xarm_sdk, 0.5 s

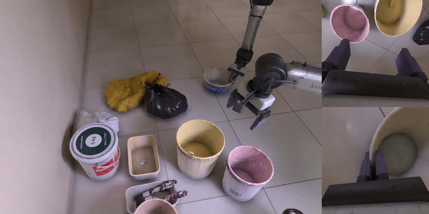R 125 -227 73, 39 45 -80, 91 -28 29, 7. L 298 362 419, 13 -3 -99, 53 -84 10, 94. Base. Camera 570 850 953, -1 -70 -71, -100 2 0
right.set_servo_cartesian([124.6, -226.5, 73.2, 160.3, -31.7, 83.5])
right.set_gripper_position(66)
left.set_servo_cartesian([297.9, 361.5, 419.3, 174.5, -5.6, 32.9])
left.set_gripper_position(850)
base.move(0.0, 0.0, 0.0)

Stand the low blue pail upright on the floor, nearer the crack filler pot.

right.set_servo_cartesian([124.6, -227.5, 72.2, 160.8, -31.7, 83.2])
right.set_gripper_position(382)
left.set_servo_cartesian([297.9, 361.1, 419.4, 174.5, -5.6, 32.9])
base.move(0.2, 0.0, 0.0)
